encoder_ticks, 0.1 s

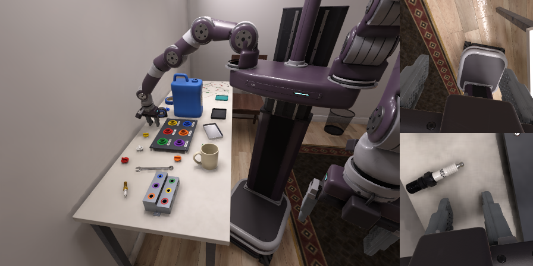R joints 69 82 33 26 -18 41 106, 197 -660 23, -19 -7 -98, -33 94 -1, 40. L joints 4 50 1 94 0 35 -4, 510 220 250, 0 0 -100, 0 -100 0, 94. Torso joints 840. Base. Camera 796 121 589, -67 -49 -56, -58 82 -2
2828,2975,2423,2342,1844,2515,3250,40,2096,2622,2055,3122,2048,2442,2000,94,840,0,0,2048

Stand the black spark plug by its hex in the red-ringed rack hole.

2831,2923,2453,2373,1837,2497,3204,47,2096,2622,2055,3122,2049,2441,1999,94,840,0,0,2048
